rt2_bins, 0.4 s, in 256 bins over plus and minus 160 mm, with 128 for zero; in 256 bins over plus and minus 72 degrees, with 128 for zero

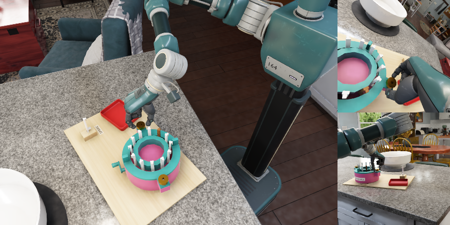R 551 -162 108, 2 5 -100, 91 -40 0, 18, tips 16 24 124, 15 70 126, 7 44 67, -10 42 60, -22 40 54. Base. Camera 785 282 721, -41 -52 -75, -78 62 -1

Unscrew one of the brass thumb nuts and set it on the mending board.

0 129 129 128 128 131 65 204 127 127 128 128 128 128 127 128 131 128 128 130 128 128 129 128 128 128
